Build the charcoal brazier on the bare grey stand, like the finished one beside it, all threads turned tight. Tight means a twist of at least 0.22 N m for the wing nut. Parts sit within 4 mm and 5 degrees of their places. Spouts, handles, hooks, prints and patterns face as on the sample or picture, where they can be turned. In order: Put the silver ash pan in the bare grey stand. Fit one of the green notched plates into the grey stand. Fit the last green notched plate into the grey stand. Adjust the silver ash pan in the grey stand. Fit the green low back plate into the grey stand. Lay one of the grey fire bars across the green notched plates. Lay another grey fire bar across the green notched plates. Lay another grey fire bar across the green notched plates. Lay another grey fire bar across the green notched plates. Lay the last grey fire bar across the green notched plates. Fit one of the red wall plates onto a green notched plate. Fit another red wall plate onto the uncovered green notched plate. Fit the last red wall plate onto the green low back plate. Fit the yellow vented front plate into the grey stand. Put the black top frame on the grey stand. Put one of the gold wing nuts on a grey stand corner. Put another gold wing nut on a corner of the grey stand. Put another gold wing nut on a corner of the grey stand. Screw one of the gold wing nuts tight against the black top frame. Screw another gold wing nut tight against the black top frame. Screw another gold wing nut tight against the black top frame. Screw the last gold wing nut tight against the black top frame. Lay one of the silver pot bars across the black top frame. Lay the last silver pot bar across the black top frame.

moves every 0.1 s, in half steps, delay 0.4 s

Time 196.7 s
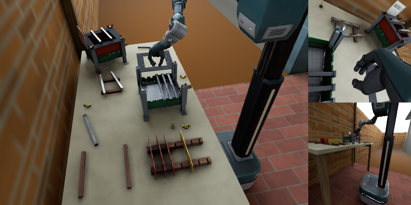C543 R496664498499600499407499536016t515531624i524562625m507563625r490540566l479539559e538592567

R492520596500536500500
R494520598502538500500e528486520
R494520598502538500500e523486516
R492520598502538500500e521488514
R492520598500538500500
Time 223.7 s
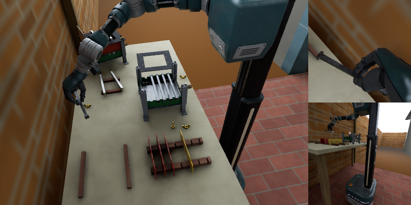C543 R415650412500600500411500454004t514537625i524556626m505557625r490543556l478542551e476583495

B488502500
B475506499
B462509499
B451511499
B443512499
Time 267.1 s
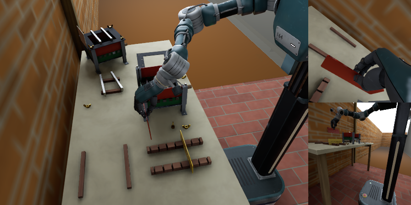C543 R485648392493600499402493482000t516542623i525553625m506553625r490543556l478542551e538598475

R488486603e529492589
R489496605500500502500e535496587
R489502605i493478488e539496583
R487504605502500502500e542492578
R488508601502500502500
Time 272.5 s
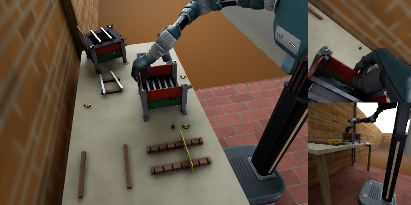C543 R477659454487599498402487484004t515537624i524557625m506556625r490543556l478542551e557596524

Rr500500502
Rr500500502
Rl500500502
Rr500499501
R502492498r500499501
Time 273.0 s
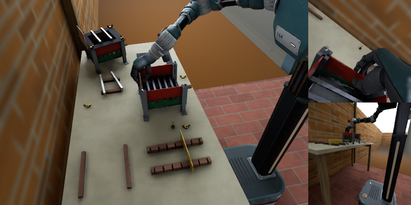C543 R477659454487599498402487484012t515533624i524561625m506560625r490541563l478540556e557596524

R502480498l501500501
R502472498
R504472498
R504480498
R502490498
hold
R502498498
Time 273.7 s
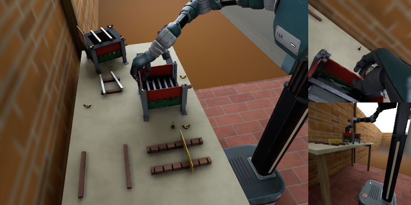C543 R477656454487599498402487484012t515533624i524561625m506560625r490540566l479540559e557595525

hold
R502494498
R502480498e498478500
R502464498e498462500
R502450498e500456500
R504448498e500456500
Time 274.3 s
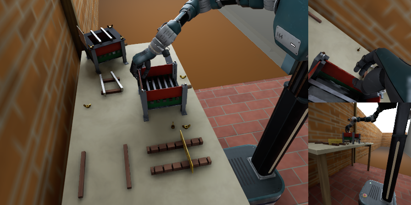C543 R477653454487599498402487484012t515533624i524561625m506560625r490540566l479540559e557594525

R504452498e500456500
R502462498e500460500
R502476498e500468498
hold
hold
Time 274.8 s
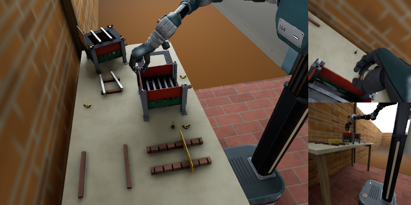C543 R477643454487599498402487484012t515533624i524561625m506560625r490540566l479540559e557585525

hold
hold
hold
R514504481
R525512460
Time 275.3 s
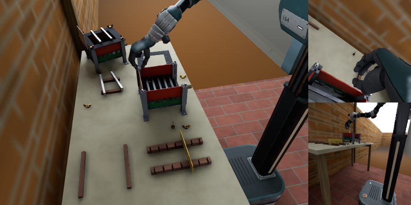C543 R477638454487599498402487484012t515533624i524561625m506560625r490540566l479540559e557579525

R539522435502498498500
R546526421
R553530414500500496500e477528456
R553532414e476528450
R553534414500500498500
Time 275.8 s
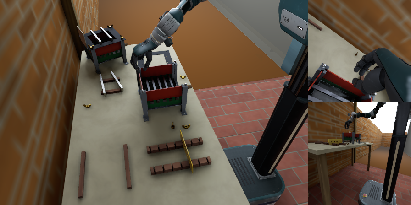C543 R481640449487599498402487484012t515533624i524561625m506560625r490540566l479540559e556580524

R553534414500498498500
R553536414500498496500
R551540416e485534433
R551540416500500498500
R551538416500500498500
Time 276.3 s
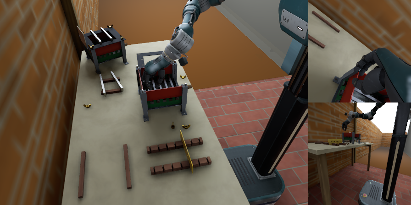C543 R494649426490599499402490483012t515533624i524561625m506560625r490540566l479540559e550589511

R553538416
R551540416502500498500e500534422
R551540416500500496500e503530418
R549538416e511530419
R551538420500498498500e516530421
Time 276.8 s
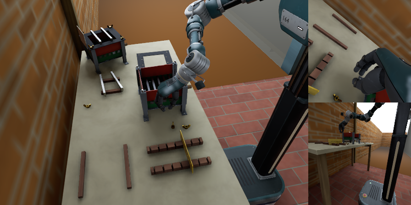C543 R507660404493600499402492482012t515533624i524561625m506560625r490540566l479540559e548599493

R548534424e518526425
R537528439500500498500e517518439
R525520458
R514508479
hold
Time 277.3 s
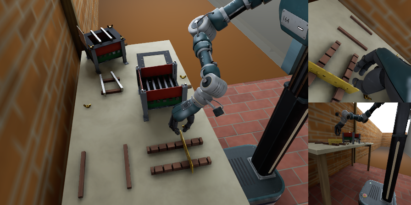C543 R521671382495600499402495482012t515533624i524561625m506560625r490540566l479540559e550608471

hold
hold
hold
R502500498
R500504496
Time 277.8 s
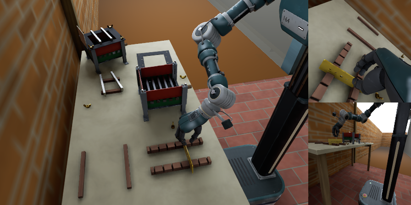C543 R525674374496600499402496482012t515533624i524561625m506560625r490540566l479540559e553611461

R496514494
R496524494
R498530496
R500532498
R502534498
R504526498
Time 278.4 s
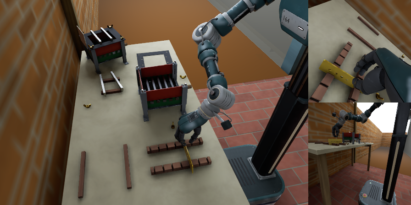C543 R524676374496600499402496482012t515533624i524561625m506560625r490540566l479540559e553611460

hold
hold
hold
hold
hold
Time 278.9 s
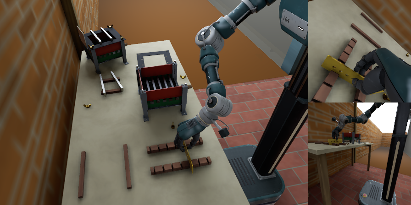C543 R524684373496600499402496482012t515533624i524561625m506560625r490540566l479540559e556614459

R500500500
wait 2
R502500500
hold
Rt500501500i500497500m500498500
Rt500504500i500495500m500496500
Ri500495500m500495500
Ri500495500m500495500
Rt499503500i500495500m500495500
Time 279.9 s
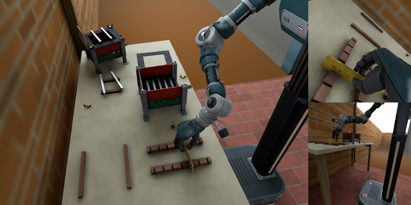C543 R524684373496600499402496482012t515533624i524561625m506560625r490540566l479540559e556615459

Rt499503500i500495500m500495500
Rt500501501
Rt502515494i498492496m500494496r500500499
Rt504532484i496485492m499487491r500500497l500500498
Rt507542473i494480488m498482487
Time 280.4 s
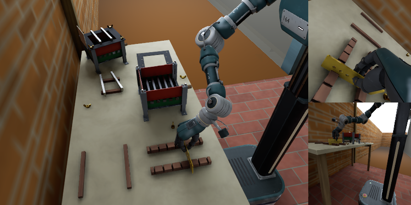C543 R524684373496600499402496482002t515537624i524554626m506554625r490540566l479540559e556615459

Rt506540475r500500497l501500497
Rt506540475i492479489m497481488r500500497
Ri493478489r500500497l501500498
Rt506539476m497480488r500500497l500500498
R502496498
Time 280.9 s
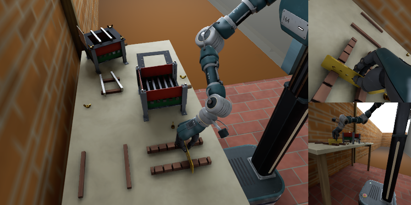C543 R524684373496600499402496482000t516540624i526551625m507552624r490540564l479540557e556615459

Rr500500497l500500498
hold
Ri494478488r499501498l500501498
hold
R502488500
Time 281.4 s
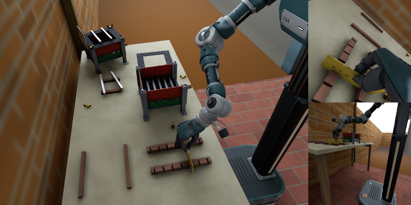C543 R524684373496600499402496482000t516540623i524552625m507552625r491540560l479540554e556615459

R502468500r500502499l500501499e486484505
R501450508e479478516
R502436522e477478532
R502430544500500502500e476476552
R501424564e474472570
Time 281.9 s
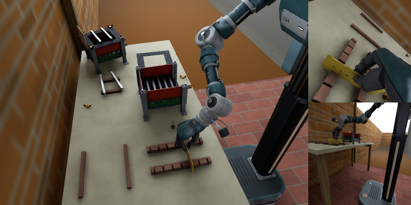C543 R524683373496600499402496482000t516540623i524552625m507552625r490540557l479541552e556614459

R502424576e477468580
R502424580e483466583
R502424578500500502500e487462581
R502424578e491460582
R502424578502500502500e496458580
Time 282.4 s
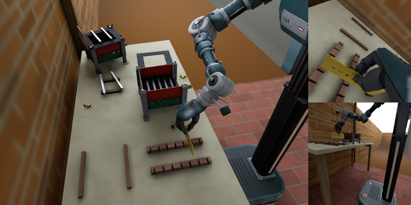C543 R524665384494600499402494482000t516540623i524552625m507552625r490542556l478542551e550608470

R502428580e501458582
R501440586e513460589
R500460596500500502500e528462601
R502476602e541462608
R502482604500500502500e552462606
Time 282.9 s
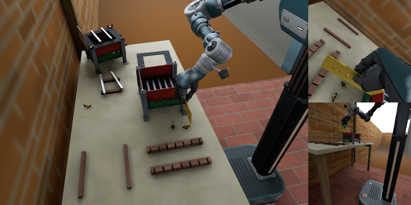C543 R524645406493600499402493482000t516540623i524552625m507552625r490542556l478542551e547598492

R502486604500500502500e562458603
R502490604500500502500e574456602
R502496602502500502500e579454593
R502506600502500502500e584454583
R501514584500500502500e575460564
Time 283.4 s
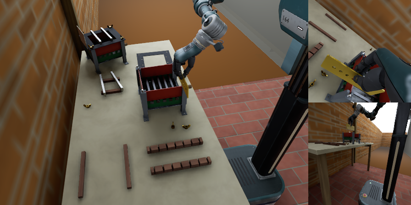C543 R523636433491600498402491482000t516540623i524552625m507552625r490542556l478542551e555588519

R503518560
R501514534
R501504512
hold
hold
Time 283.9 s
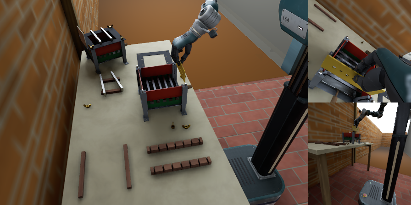C543 R523638459489599498402489482000t516540623i524552625m507552625r490542556l478542551e575577541

hold
hold
R502500498
hold
R502498496500500502500
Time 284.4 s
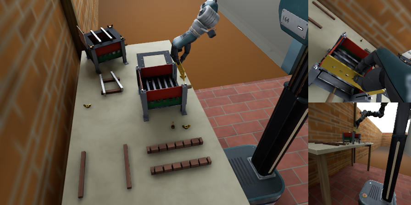C543 R523639462489599498402489482000t516540623i524552625m507552625r490542556l478542551e579575544

hold
hold
R506504500500500502500
R510510503500500506500
R508514501
R504516498
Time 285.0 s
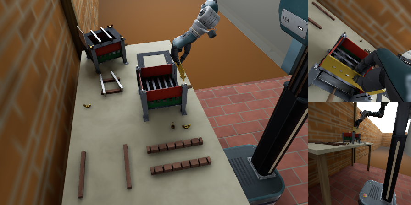C543 R523639462489599498402488482000t516540623i524552625m507552625r490542556l478542551e579575544

R502520498
R502520498
R504518498
R502516498
R502508498t507539476m497480487r500501499
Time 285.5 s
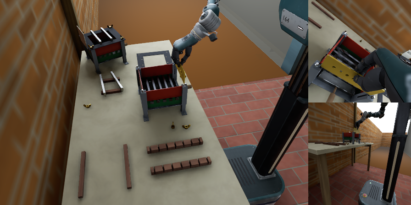C543 R524643462486599498403486482000t516540623i524552625m507552625r490542556l478542551e580577544

hold
hold
R502514498
R502532498
R502544498
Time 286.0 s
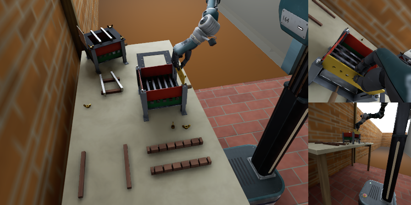C543 R524648462486599498403486482000t516540623i524552625m507551625r490542556l478542551e580579544

R502544500
R502536500500500500500
R502524498
R502510496
R504502498500500500500
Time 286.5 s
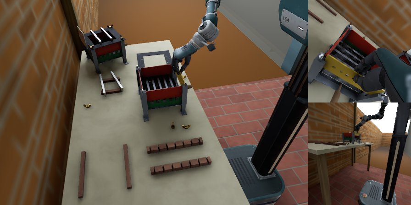C543 R524655462486599498403486482000t516540623i524552625m507551625r490543556l478542551e579581542

hold
hold
R502502500t503522490i497489495m498489494
Rt499500500i500499500m500499500
Rt500499500i500501500m501501500
Rt501499500i500502500m502502500
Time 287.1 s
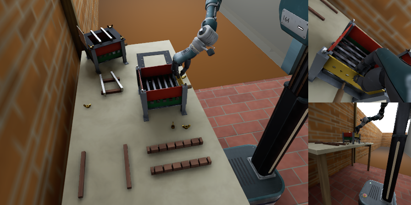C543 R524660462486599497403486481000t516540623i524551625m507551625r490543556l478542551e579584541

Rt501499499i500502499m501502499
Rt500498500i500502500m500502500
Rt500494500i500508500m500507500r500500503l500499503
Ri500506500r500499504
Rt500498501r500498507l501498506
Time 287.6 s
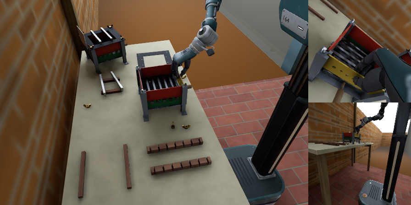C543 R524660463486599497403486482001t515537624i524554626m506554625r490543556l478542551e579584541

hold
Rr500500504l500500503
Rr500500502l500500502
Rr500500502l500500502
hold
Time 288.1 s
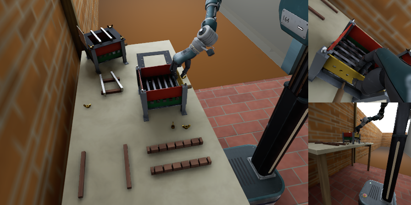C543 R524660463486599497403486482013t515532624i524560625m506561625r490541561l479540556e579584541

Rr500499501
R502490498r500499501
R502474498
R502462498
R502460498e501476508
R502470498
R502486498
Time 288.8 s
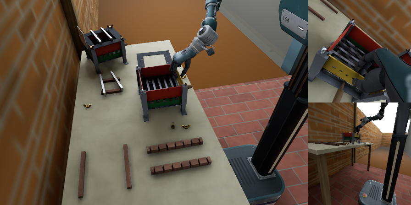C543 R524659463486599497403486482012t515533625i524561625m506561625r490540566l479539559e579584542

hold
hold
hold
Rt499495501i500507502m500503501r500500501
Rt499482502i500521503m500514503r499499514l501498506
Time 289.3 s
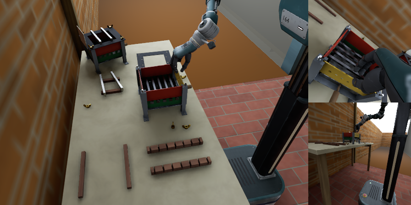C543 R524652463486599497403486482012t515533625i524561625m506561625r490540566l479539559e580580543

Rt499466501i499534501m499529503r498511539l501500526
Rt500462498i498533498m498534501r497547553l497523546
Rt501472496i497524496m498530498r498564539l492558538
Rm498518497r499548515l492562515
Rr500525500l497537498
Rr500511498l500513495
R502498502t500502501i500497501m500498500r500500499l501494503
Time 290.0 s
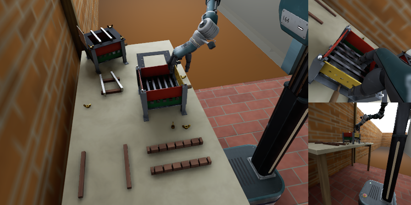C543 R524652463486599497403486482074t514502626i523594627m506588629r488552607l479540588e580580543

R500496520t500508501i500492501m500492500r500491499l500490504
R499494542500500498500t500511501i500488501m500489500r500489500l500488503
R497490568500502496500t500513501i500488500m500489500r500489500l500495501
R493488588500502496500i500490500m500489500r500488500l500499499
R492492598i500490500m500489500r500490500l499502499
